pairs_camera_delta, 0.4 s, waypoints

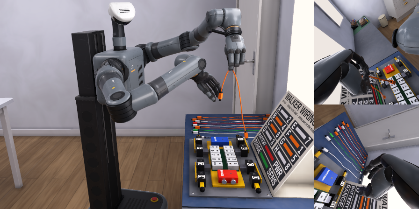R 250 -32 1295, 58 81 5, 35 -30 89, 30, tips 16 23 123, 26 70 124, 6 70 124, -15 70 121. L 287 -131 1133, 5 95 29, -1 -29 96, 0, tips 17 -39 108, 24 -50 109, 6 -45 64, -14 -42 56. Base. Camera 623, -5 -95 -30

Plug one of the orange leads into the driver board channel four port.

R: position x=+19 y=-36 z=+78 rotation rx=-11.3 ry=-3.5 rz=-3.0 grip=+1 thumb thumb_x=+0 thumb_y=-1 thumb_z=+0 index index_x=+0 index_y=+0 index_z=+0 middle middle_x=+0 middle_y=+0 middle_z=+0 ring ring_x=+0 ring_y=+0 ring_z=+0 | L: position x=-6 y=-63 z=+63 rotation rx=-0.3 ry=-6.2 rz=-1.7 thumb thumb_x=+2 thumb_y=-11 thumb_z=-7 index index_x=-1 index_y=+10 index_z=-8 middle middle_x=+0 middle_y=+0 middle_z=+0 ring ring_x=+0 ring_y=+0 ring_z=+0 | base forward=+0 left=+0 turn_left=+0.0
